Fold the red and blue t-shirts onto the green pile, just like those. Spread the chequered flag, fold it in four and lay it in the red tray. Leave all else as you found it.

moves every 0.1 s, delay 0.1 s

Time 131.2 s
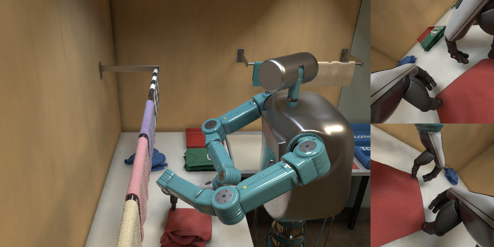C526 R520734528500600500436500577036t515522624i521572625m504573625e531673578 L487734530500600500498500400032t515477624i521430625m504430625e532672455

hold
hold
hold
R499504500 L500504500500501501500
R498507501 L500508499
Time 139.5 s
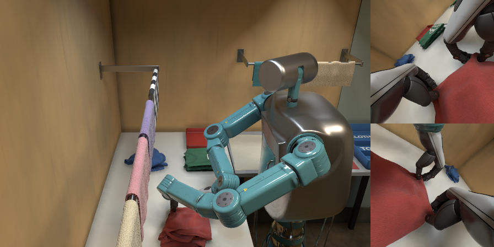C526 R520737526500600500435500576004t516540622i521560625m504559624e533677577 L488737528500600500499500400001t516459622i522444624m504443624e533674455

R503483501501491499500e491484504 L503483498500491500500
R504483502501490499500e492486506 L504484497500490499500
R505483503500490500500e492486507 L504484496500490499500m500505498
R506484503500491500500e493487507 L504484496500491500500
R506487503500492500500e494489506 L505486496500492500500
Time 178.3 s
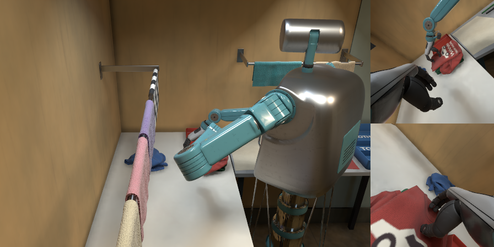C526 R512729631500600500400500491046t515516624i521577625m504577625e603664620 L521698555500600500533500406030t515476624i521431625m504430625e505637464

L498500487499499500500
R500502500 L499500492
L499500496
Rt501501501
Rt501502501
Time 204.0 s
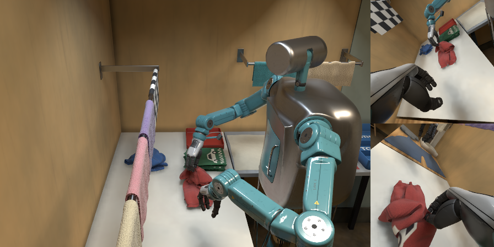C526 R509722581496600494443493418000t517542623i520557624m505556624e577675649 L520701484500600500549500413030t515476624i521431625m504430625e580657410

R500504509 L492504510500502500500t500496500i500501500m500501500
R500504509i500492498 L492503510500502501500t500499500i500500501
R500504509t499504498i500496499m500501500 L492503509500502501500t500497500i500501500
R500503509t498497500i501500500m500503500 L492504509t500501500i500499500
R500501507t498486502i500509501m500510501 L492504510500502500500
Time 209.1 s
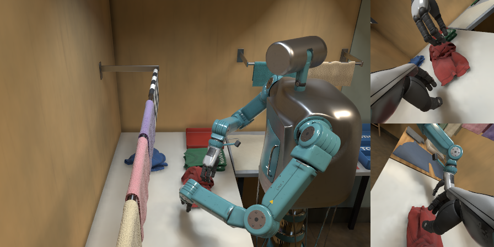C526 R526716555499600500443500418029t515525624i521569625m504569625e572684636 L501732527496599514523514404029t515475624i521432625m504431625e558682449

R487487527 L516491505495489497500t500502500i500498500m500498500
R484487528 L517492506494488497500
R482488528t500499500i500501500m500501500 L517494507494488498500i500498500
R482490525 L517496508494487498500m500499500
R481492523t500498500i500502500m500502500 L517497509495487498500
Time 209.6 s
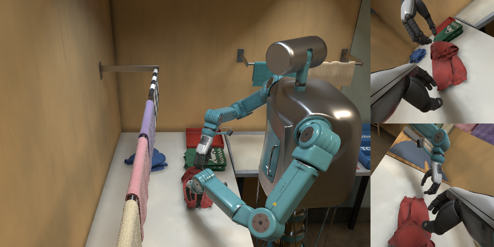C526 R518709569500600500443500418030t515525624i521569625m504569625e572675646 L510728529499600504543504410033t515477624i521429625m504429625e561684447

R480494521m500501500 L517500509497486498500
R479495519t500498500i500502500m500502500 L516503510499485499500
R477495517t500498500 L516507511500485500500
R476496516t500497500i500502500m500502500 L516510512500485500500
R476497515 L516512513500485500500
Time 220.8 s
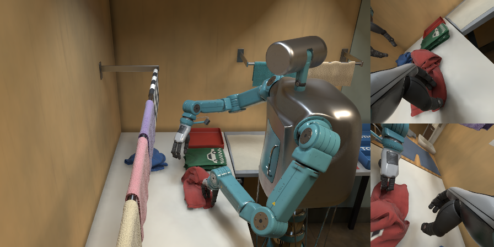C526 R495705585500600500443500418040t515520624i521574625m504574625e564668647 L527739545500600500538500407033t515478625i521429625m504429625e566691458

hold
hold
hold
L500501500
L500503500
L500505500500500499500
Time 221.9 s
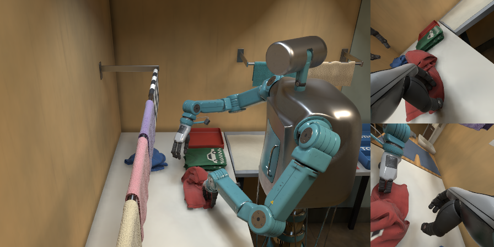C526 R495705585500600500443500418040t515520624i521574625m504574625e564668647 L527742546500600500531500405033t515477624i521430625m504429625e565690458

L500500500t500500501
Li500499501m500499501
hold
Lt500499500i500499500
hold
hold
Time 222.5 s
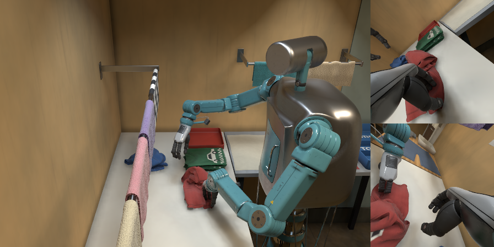C526 R495705585500600500443500418040t515520624i521574625m504574625e564668647 L527742546500600500531500405033t515477625i521429625m504429626e565690458

L501501499
L501502499
hold
L500503500
Lt500498500i500503500m500503500
Lt501494499
Lt501487497i500507498m500504498
Lt502481495i500510497m500506498
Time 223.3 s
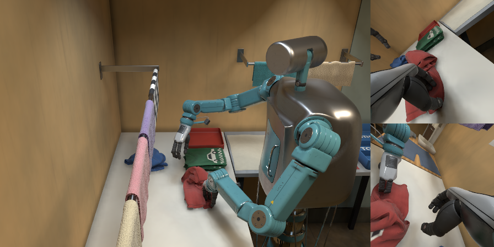C526 R495705585500600500443500418040t515520624i521574625m504574625e564668647 L527742546500600500531500405030t515476624i521431625m504431625e565690458

Lt501483495i500510497m500506498
Lt501486496i499509498m500505499
L501502500i499506499m500504500
L500502500t500497500
L500503499t500500501i500502500
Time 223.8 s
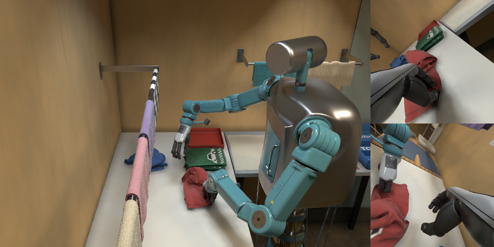C526 R495705585500600500443500418040t515520624i521574625m504574625e564668647 L527742546500600500531500405001t516456620i520441623m504438623e565691458

L500503499t500503502i501500501
Lt500504502i501499501m500500501
Lt500505502
Li500498501
Lt500505501i500497501m500499501
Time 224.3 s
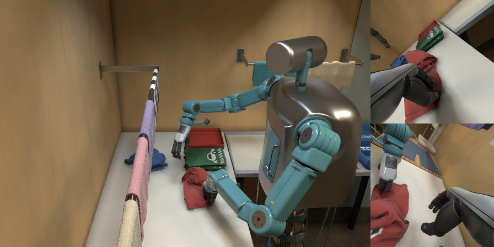C526 R495705585500600500443500418040t515520624i521574625m504574625e564668647 L527742546500600501531501405004t516460622i521442623m504440624e565691458

Lt499506502i500498502m500500502
Lt500502501i500497501m500498501
Lt500494499i500501500m500501500
Lt501487496i500506498m500503499
Lt501486495i500508498m500504499
L501503499t502485494i499509497m500505499
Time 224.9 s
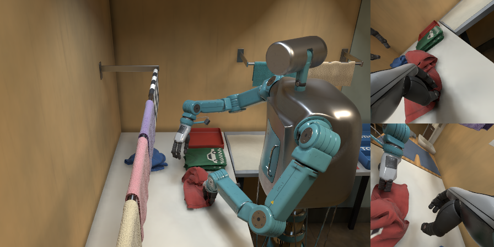C526 R495705585500600500443500418040t515520624i521574625m504574625e564668647 L527742546500600501531501405001t516457622i521443624m504441624e565691458

Lt502485493i499510496m500505498
Lt502484493
Li500511496
hold
Lt502484493m501504499
L501504499
Lm500505499
Lt502483493m500505498
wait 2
Li499512496
L501503499
L501501498499499499500m500505498
L501497498t502482492
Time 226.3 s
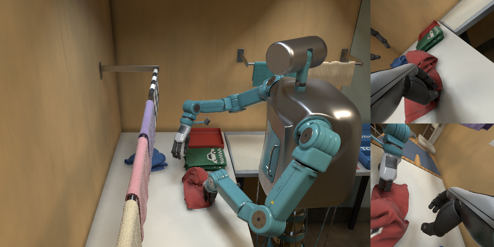C526 R495705585500600500443500418040t515520624i521574625m504574625e564668647 L527742546500600501531501405000t516457623i522443624m504443624e565691458

L501492497499498500500
L501487497m500505498
L501483496500497500500i498513495
L501481494500497500500
L502480493501498501500
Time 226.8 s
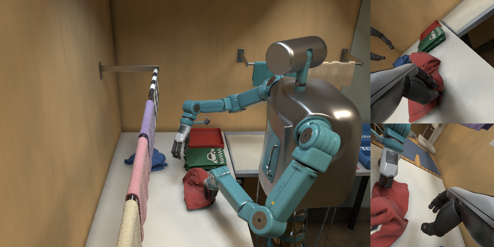C526 R495705585500600500443500418040t515520624i521574625m504574625e564668647 L527737544500600500535500406000t516456622i522443625m504445623e565690457

L502480492501498501500
L502480490502498501500
L502480490
L502480489502499500500
L502480489502498500500
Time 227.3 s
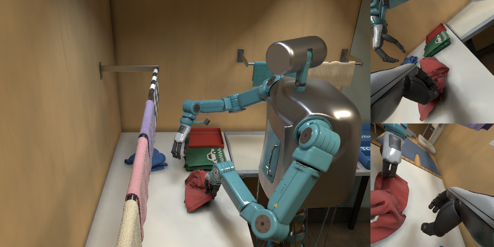C526 R495705585500600500443500418040t515520624i521574625m504574625e564668647 L528727540499600502538503407000t515457622i520443625m504445623e566689451

L502481489502498501500
L501481489502498501500
L501481489502498501500
L501481489502498501500
L501480490502499501500
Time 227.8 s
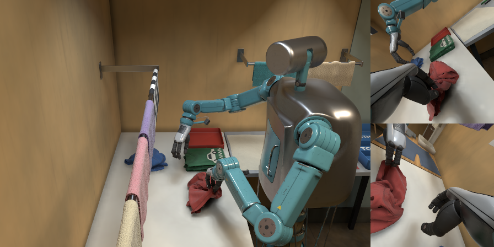C526 R495705585500600500443500418040t515520624i521574625m504574625e564668647 L529716534497600506541507409000t515456622i520443625m504445623e567686444

L500480490502499501500
L500480490503499501500
L500481490503499501500
L500480490503499501500
L500480490503499501500
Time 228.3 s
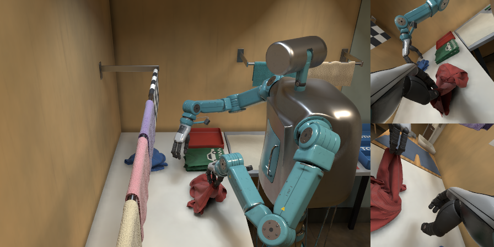C526 R495705585500600500443500418040t515520624i521574625m504574625e564668647 L529706529495599511543512410000t515456622i520443625m504445623e567683438

L500480490503499501500
L500480490503498502500
L500480490
L501480491502499501500m501504498
L500480491503499501500
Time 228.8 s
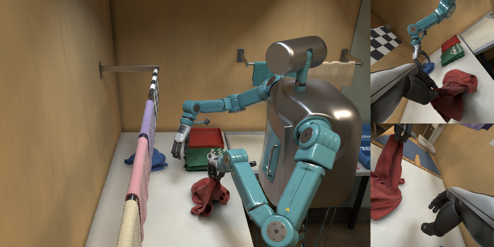C526 R495705585500600500443500418040t515520624i521574625m504574625e564668647 L529695524492598515545517412000t515456622i520443625m504445624e567678432

L501480491503499501500
L500481490503499501500
L500482491503499501500
L500485493502499501500
L501488495501499501500
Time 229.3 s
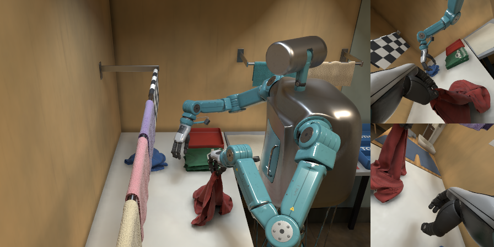C526 R495705585500600500443500418040t515520624i521574625m504574625e564668647 L529685519490597520546523414000t515456622i520443625m505444624e568674427

L500492496501499501500
L500495498
hold
hold
L500500500
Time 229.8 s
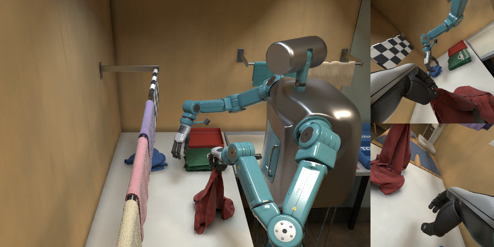C526 R495705585500600500443500418040t515520624i521574625m504574625e564668647 L529681518488597522547525415000t515456622i520443625m505444624e568672425

hold
hold
hold
hold
hold
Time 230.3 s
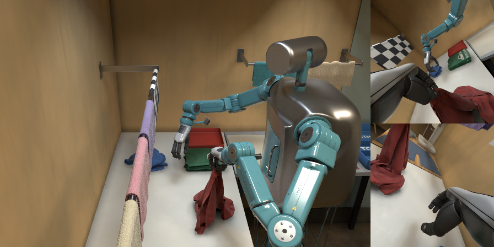C526 R495705585500600500443500418040t515520624i521574625m504574625e564668647 L529681518488597522546525415000t515456622i520443625m505444624e568672425

hold
hold
hold
hold
hold
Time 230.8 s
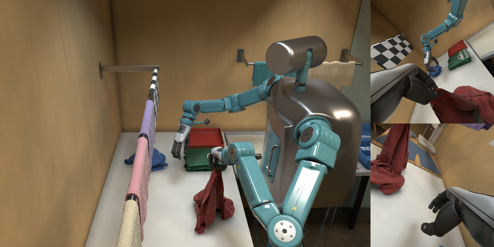C526 R495705585500600500443500418040t515520624i521574625m504574625e564668647 L529681518488597522546525415000t515456622i520443625m505444624e568672425

hold
R500500497 L500500499
R500500494 L501500498500501500500
R501500490500499500500 L502501496499502499500
R501500486500498500500i500499500 L503501495
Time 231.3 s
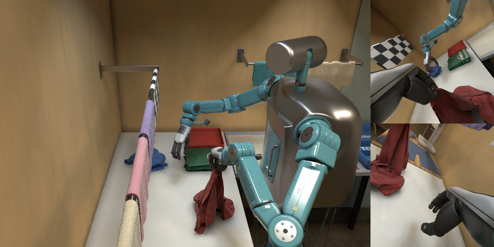C526 R495705584500600500443500418040t515520624i521574625m504574625e563668647 L530681517488597522546525415000t515456622i520443625m505444624e568672425

R501500481500498500500 L503501493498502499500
R502501478500498500500t501500500 L504501492498503499500
R502501476500497500500 L504502491498503499500
R502501475500497500500 L505502491498503499500
R502502475500497500500t500505500i500497500m500499500 L505502491498503499500
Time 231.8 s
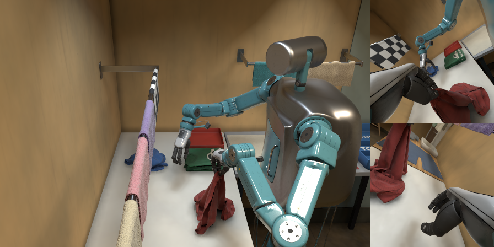C526 R496705573500600500447500415039t515520624i521574625m504574625e560670641 L532682513491598519542521412000t515456622i520443625m505445624e570669421

R502502475500497500500t500501500i500499500 L504502491498503499500
R503503476t500503500i500498500 L504502491498503499500
R503503476500498500500t500499500i500501500m500499500 L504502491497503499500
R503502476500497500500 L504502491497503499500
R503502476500497500500i500501500 L504502491498504499500
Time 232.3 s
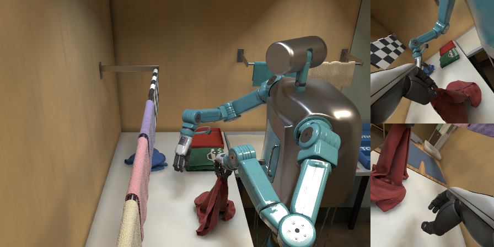C526 R497707560500600500451500413035t515522624i521572625m504573625e555673633 L534683508494599515538516409000t515456622i520443625m505445624e573665418

R503503476499497500500 L504502492498504499500
R503504476 L504502492498503499500
R503504477500498500500 L504502492498503499500
R503504477500497500500 L504503491497503499500
R503506477500497501500 L505503491497503499500
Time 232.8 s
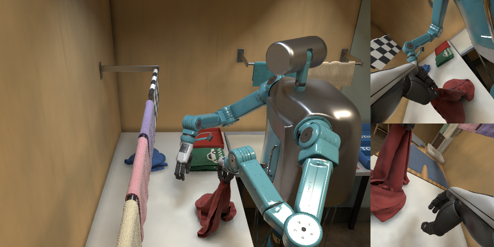C526 R498709548501600500455500411036t515521624i521573625m504572625e551675625 L536684504496599512532512406000t515456622i520443625m505445624e575662414

R504507477500497501500 L504502491497503499500
R505507477500497500500 L504502492498503499500
R504507477 L504502492498504499500
R504509477500498500500 L504502491497504499500
R505510477500497500500 L504502491497503499500
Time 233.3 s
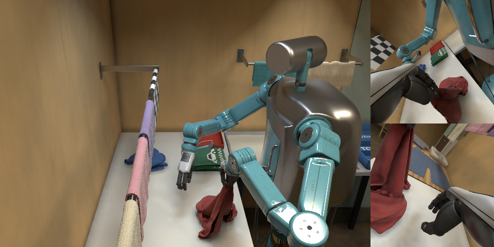C526 R500713534500600500460500408036t515521624i521573625m504572625e549678614 L539686498498600507526507404000t515457622i520443625m505445623e577658411

R505510478500497500500 L504503491497503499500
R505511478500497501500 L504503492498503499500
R505511478 L504502492498503499500
R505511479500498500500 L504502492498503500500
R504509483500498500500 L503502493498503500500
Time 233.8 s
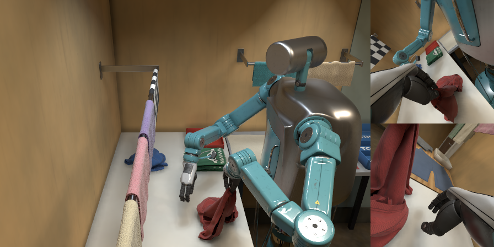C526 R503718524500600500464500407036t515521624i521573625m504572625e548679607 L541687494500600503521503402000t515457622i520443625m505445623e579656410

R503507486499498500500 L502502495498502499500
R503506490 L502501496498501499500
R502505493500499500500 L501501497499501500500
hold
hold
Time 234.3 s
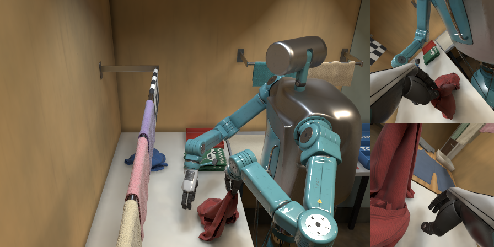C526 R504721518500600500467500406036t515521624i521573625m504572625e548680601 L542688492500600500518500402000t515457622i520443625m505445623e580654408

hold
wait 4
R501500497t500499500m500501500
R501500494499499500500t500498500i500502500m500502500
R502501489499498500500
R503502486499497500500t500497500i500503500m500503500
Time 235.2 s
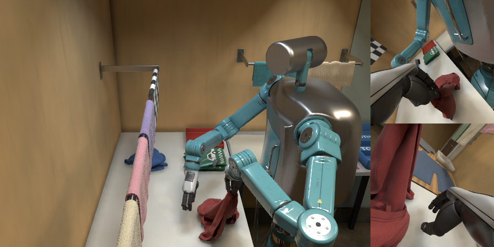C526 R504721516500600499467499405038t515520624i521574625m504574625e548680600 L542688492500600500518500402000t515457622i520443625m505445623e580654408

R505503482499497501500t500497500
R506504480499496501500t500497500i500502500m500502500
R507506479498496501500t500496500i500503500m500503500
R506508480498496500500t500498500
R507509481498496500500t500496500i500504500m500504500
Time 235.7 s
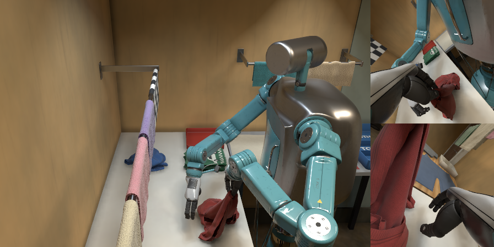C526 R507724506499600497474497404047t515516624i521577625m504578625e548680593 L542688492500600500518500402000t515457622i520443625m505445623e580654408

R508509482498495501500t500498500i500502500m500502500
R509511484498495501500t500496500i500504500m500503500e499498491
R509512485499496500500e496495493
R508513488499496500500i500502500m500502500e495494494
R508515489499496500500e496495494
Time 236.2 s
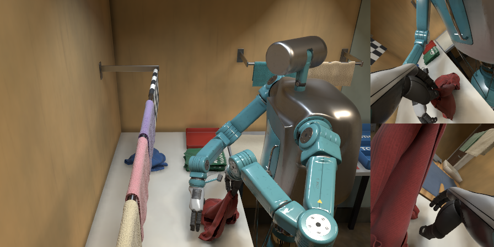C526 R511729498499600495481495402055t515512624i521582625m504582625e548680587 L542688492500600500518500402000t515457622i520443625m505445623e580654408

R508514491499497500500e496495496
R507512494499498500500e496495497
R505510496499498500500e497496498
R503507498e498497498
Re499498499
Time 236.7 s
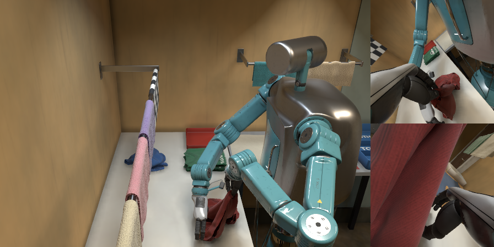C526 R515736494499600493486493401056t515511624i521582625m504582625e546677585 L542688492500600500518500402000t515457622i520443625m505445623e580654408

R501501499
hold
hold
hold
R501502500501499500500
R503504499502498500500e496496497
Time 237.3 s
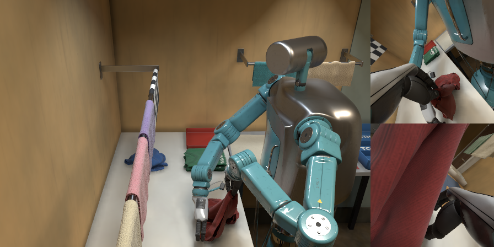C526 R515737494499600493487493401056t515511624i521582625m504582625e546676584 L542688492500600500518500402000t515457622i520443625m505445623e580654408

R504505499503498500500e495494495
R504506499504498500500e496494494
R504506499504498500500e499496493
R504505499503499500500e500498494
R502502499
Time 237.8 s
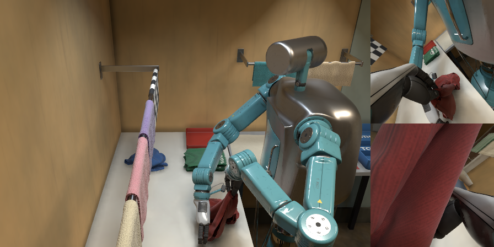C526 R517740493499600499490499400056t515511624i521582625m504582625e545674582 L542688492500600500518500402000t515457622i520443625m505445623e580654408

R501501500
hold
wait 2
R500501500
R500503500501500499500
R500504500
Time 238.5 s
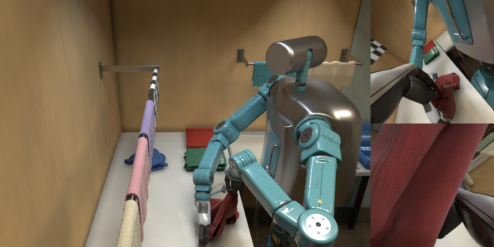C526 R517740493500600500490500400056t515511624i521582625m504582625e545674581 L542688492500600500518500402000t515457622i520443625m505445623e580654408

R500505499
R500505500
R500505500
hold
R500500500
